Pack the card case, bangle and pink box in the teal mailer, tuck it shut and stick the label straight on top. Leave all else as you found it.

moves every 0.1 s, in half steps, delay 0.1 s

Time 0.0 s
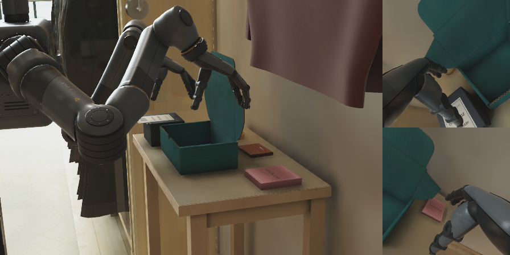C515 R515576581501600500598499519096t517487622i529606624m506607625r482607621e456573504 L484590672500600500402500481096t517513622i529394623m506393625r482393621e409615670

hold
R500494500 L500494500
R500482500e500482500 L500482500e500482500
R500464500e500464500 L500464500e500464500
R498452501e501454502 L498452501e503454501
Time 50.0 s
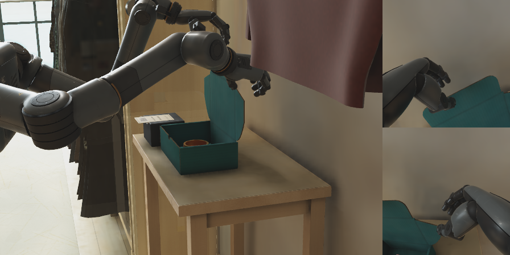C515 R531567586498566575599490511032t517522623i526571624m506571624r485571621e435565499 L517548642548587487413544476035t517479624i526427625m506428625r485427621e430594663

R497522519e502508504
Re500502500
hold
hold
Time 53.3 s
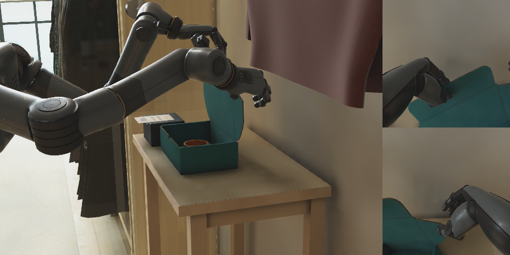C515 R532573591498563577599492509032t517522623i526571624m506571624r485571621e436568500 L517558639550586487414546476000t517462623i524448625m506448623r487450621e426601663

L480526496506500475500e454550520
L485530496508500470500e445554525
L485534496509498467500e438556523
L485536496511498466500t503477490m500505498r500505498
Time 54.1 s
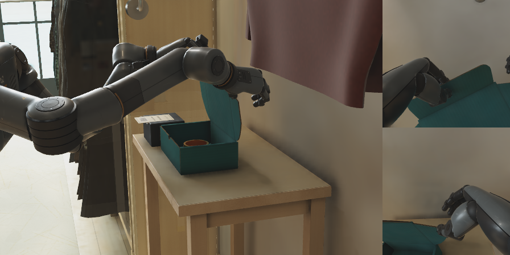C515 R531573591498563577599492509032t517522623i526571624m506571624r485571621e436568500 L507562636584554496446583485000t518459622i524446625m506446624r487447622e404620670

L489552496509498467500
L490554498508498468500e425536483
L492554497508500468500e434526494
L497556499507502473500e449514509
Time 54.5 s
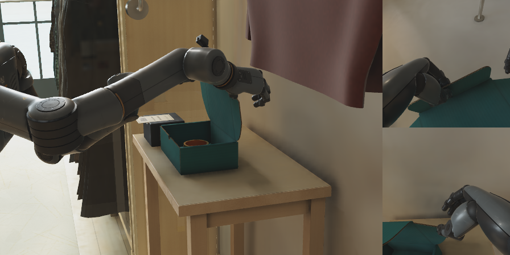C515 R531573591498563578599492509032t517522623i526571624m506571624r485571621e436568500 L504568635595530501470595491000t517460622i524447625m506446624r487446623e389628668

L504560498506502480500e468502527
L509556500504502485500t504476489i499515493e489492544
L514554502502502490500t503481493i499511496m500506498r501507497e499486547
L517544503501502497500t501493498i500504499m500503499r500504499e501490528
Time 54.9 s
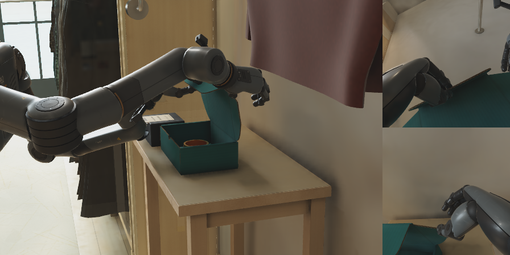C515 R531573591498563577599492509032t517522623i526571624m506571624r485571621e436568501 L502575635599512502489599497001t516462623i524446625m506443624r487443624e382629673

Lt501500500i500501500m500502500r500502499e497498508
Lt500501500i500501499m500503499r500503499
Lt501501499i500501498m500503498r500503499
Lt501500499i500500499m500503498r500502499
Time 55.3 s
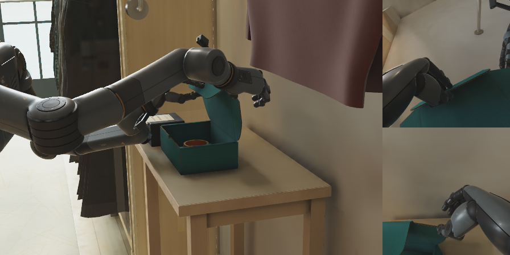C515 R531573591498563577599492509032t517522623i526571624m506571624r485571621e436568501 L504578635600510502490600498009t516466624i524443626m506438627r486438625e382627677

Lt501500499i500499499m500503497r500502499
L506512499497502503500r500503498
L504508498t500502499i500497499m500502497r500500498
L501500497497500508500t500509500i501488499m500496498r500500495
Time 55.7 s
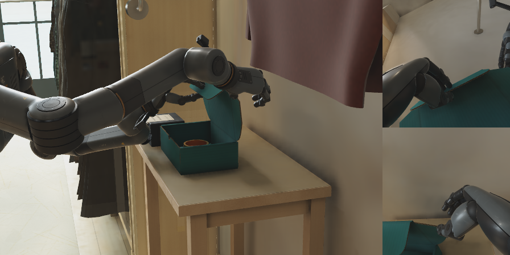C515 R532573591498563577599492509032t517522623i526571624m506571624r485571621e436568501 L504578635599510501490599497011t517467623i524442625m506437625r486435625e382627677

L497490497496500515500t500513500i501487500m500492498r499493496
L488476497494500516500t500509501m500491499r499494496e484520439
L479464496496500515500t500503501m500493500r499494497e491512456
L473454494494500516500m500496500e504502480
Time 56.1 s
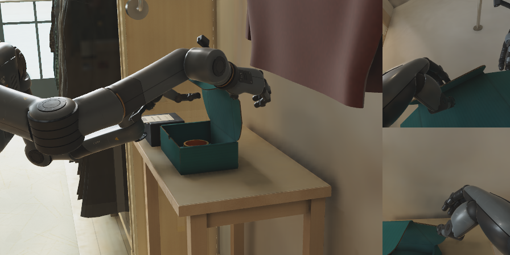C515 R532573591498563577599492509032t517522623i526571624m506571624r485571621e436568500 L502575635598520501480598494033t517478623i526429625m506428623r485428620e380630669

R500500504 L470450496494498516500m500501501r500499500e518496501
L472454495496498515500i500501500r500501502
R500500500 L477462497498500514500m500503501r500502502
L486466508491502515500
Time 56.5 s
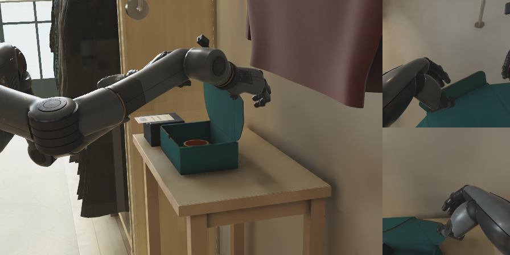C515 R532573591498563577599492509032t517522623i526571624m506571624r485571621e436568501 L496566633595531500469595491033t517477624i526429625m506428624r485427620e383630668

L494464520485502515500
L498462534480504520500
L498458545478504523500
L499466551477506526500e544474520
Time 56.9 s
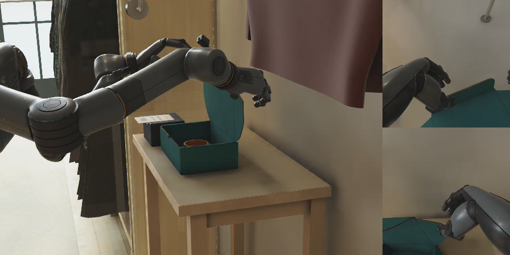C515 R532573591498563577599492509032t517522623i526571624m506571624r485571621e436568501 L495558638590543493457588481032t517477624i526429625m506429624r485428620e390627670

R499500498 L500476553475506527500e538476520
L503486556474506525500e530480517
R500500500 L505494559474506525500
L506502563474506525500
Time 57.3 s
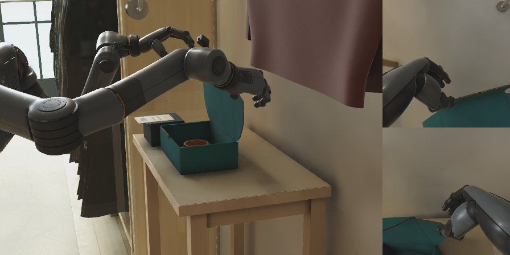C515 R532573591498563577599492509032t517522623i526571624m506571624r485571621e436568500 L495554651578558477438571467032t517477624i526429625m506429624r485428620e399621675

L508508562474506525500
L511514563474508525500
L516522565474508525500e508482527
L522532569474506525500e503484531
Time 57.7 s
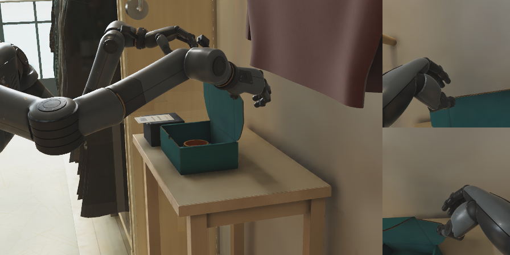C515 R532573591498563577599492509032t517522623i526571624m506571624r485571621e436568501 L496557662567564462426554460032t517477624i526429625m506429624r485428620e402619677

L527542571474506525500
L533550569474506525500
L534554561474506525500
L531546545476506524500
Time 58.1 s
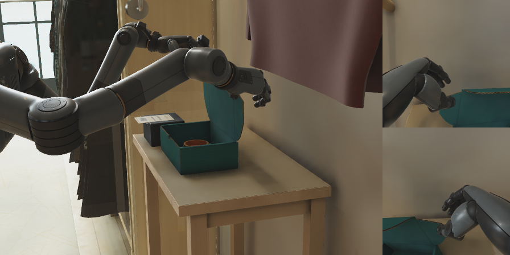C515 R532573591498563577599492509032t517522623i526571624m506571624r485571621e436568501 L502566676552566446416530456032t517477624i526429625m506429624r485428620e403616682

L522536530477506521500
L514522516483504516500
L507512506488502512500
hold
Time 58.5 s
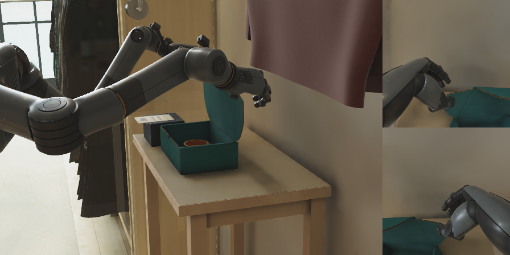C515 R532573591498563577599492509032t517522623i526571624m506571624r485571621e436568501 L506573681539563433410510457032t517477624i526429625m506429624r485428620e407613683

hold
L499500498
hold
L501502497
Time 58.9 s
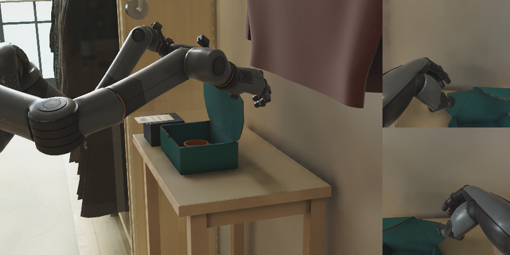C515 R532573591498563577599492509032t517522623i526571624m506571624r485571621e436568501 L506573681539563433410509457032t517477624i526429625m506429624r485428620e407613683

R498508510502502499500 L505508491
R494518520 L507516482
R490526526 L510522474
R491524528500502500500 L510524474498498501500
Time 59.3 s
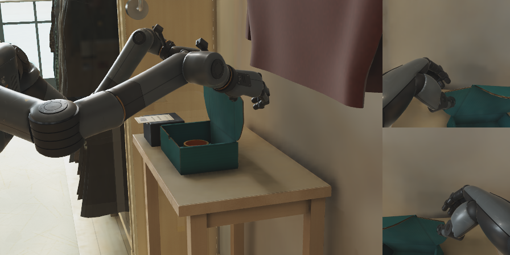C515 R531576594499563578599492508032t517522623i526571624m506571624r485571621e436569501 L507576679539563433410509457032t517477624i526429625m506429624r485428620e406614682

R492520526 L509522476
R492516521 L507518482
R494510511 L503510488
hold
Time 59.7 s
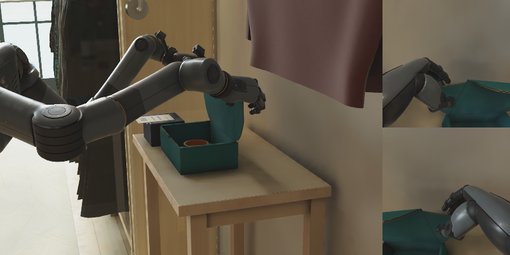C515 R529580599500563578599492507032t517522623i526571624m506571624r485571621e436572502 L509580674539563433411508456032t517477624i526429625m506429624r485428620e405616679

hold
Rt500503500i500498500m500497500r500497500 Lt500497500i500503500m500502500r500502500
Rt500505500i500496500m500495500r500495500 Lt500494500i500505500m500505500r500504500
Rm500495500r500495500
Rt499504500i500496500m500495500r500495500 Lt500495500i500505500m500505500r500504500
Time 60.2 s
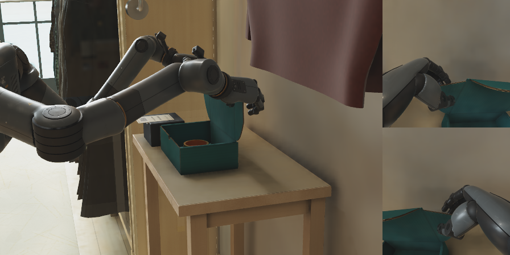C515 R529580599500563578599492507026t517525623i525569624m506568625r486568621e436572502 L509580674539563433411508456025t517474624i525433625m506432624r485431620e405616678

Rt499504500i500496500m500495500r500495500 Lt500495500i500505500m500505500r500504500
Ri500496500m500495500r500495500 Lt500495500i500505500m500505500r500504500
Rt500504500i500496500m500495500r500495500 Lt500495500i500505500m500505500r500504500
Rt500504500i500496500m500495500r500495500 Lt500495500i500505500m500505500r500504500
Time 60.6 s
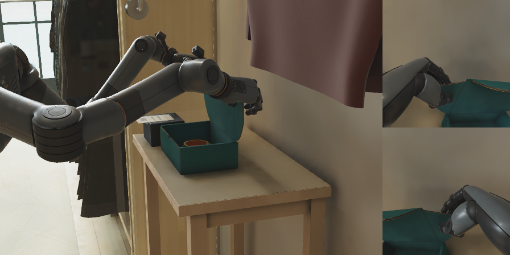C515 R529580599500563578599492507017t516529623i525564624m506562625r486562621e436572502 L509580674539563433411508456013t517468624i525438625m506438624r486436620e405616678

Rt500504500i500496500m500495500r500495500 Lt500495500i500505500m500505500r500504500
Rt500504500i500496500m500495500r500495500 Lt500495500i499505500m500505500r500504500
Rt500504500i500495500m500495500r500494500 Lt500495500i499506500m500505500r500504500
Rt500504500i500495500m500495500r500499500 Lt500499500i500505500m500505500r500504500
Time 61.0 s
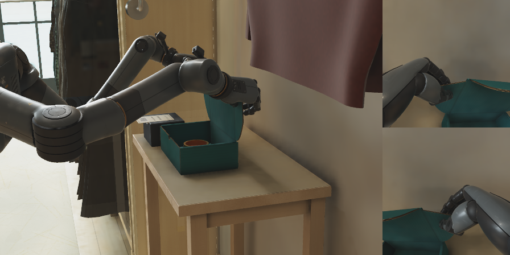C515 R529580599500563578599492507006t517534623i525559625m506555625r487556621e436572502 L509580674539563433411508456002t517463624i524444625m506444625r486440621e405616678

Rt500504500i500495500 Lt501496498i500502499m500501499r501507500
Rt500499500i500495500m500499500 L500500500501500502500t501491497i500503498m500501499r501508500
Rt501503499i500499500m500498499r500499499 Lt502485494i500505497m500502498r500506500
Rt501508497i500498498m500496498r500498499 Lr500502499
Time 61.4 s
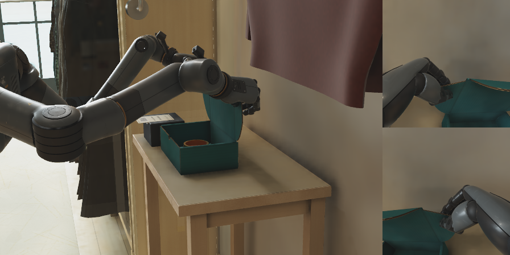C515 R529580599500563578599492507001t516535624i524553625m506553626r487556621e436572502 L509580674539563433411508456000t517462624i524447624m506445625r487446622e405616678

Rt501513496i500496498m500495498 Lt502485495i500506498m500503499r500504498
Rt501513496i500495498m500495498 Lm500503499
R499500498500502500500m500494497 L498498501500498500500t501487496r500503499
R492500497500508500500r500498499 L492500497499492498500
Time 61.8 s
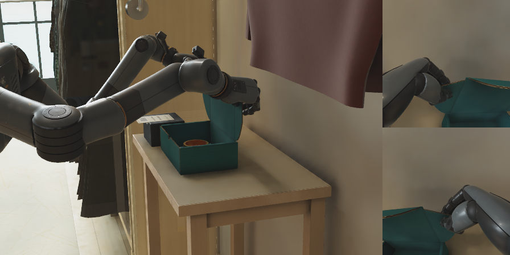C515 R529580599500563578599492507000t517538623i524553624m506553625r487555621e436572502 L509580674539563433411508456000t517461623i524446625m506445624r487445622e405616679

R483502497501514497500 L484500494498486496500
R472504497503522497500 L473502488498478496500
R464506498503526497500 L468502483498472496500
R461508502505530496500e477538488 L469504479498470495500
